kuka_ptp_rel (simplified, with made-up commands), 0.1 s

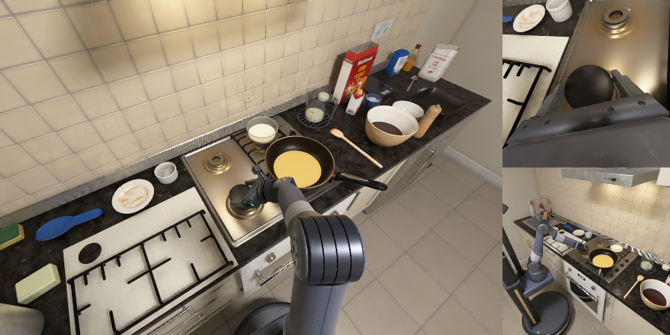R joints 26 30 97 67 44 76, 570 -85 72, 65 40 -65, 53 -85 0, 93. Torso joints 467. Base. Camera 143 89 792, 56 -29 -78, -47 -88 -1

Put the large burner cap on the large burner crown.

PTP_REL {A1 0.45, A2 0.81, A3 0.58, A4 1.39, A5 -0.31, A6 -1.95}
GRIP(87.0)
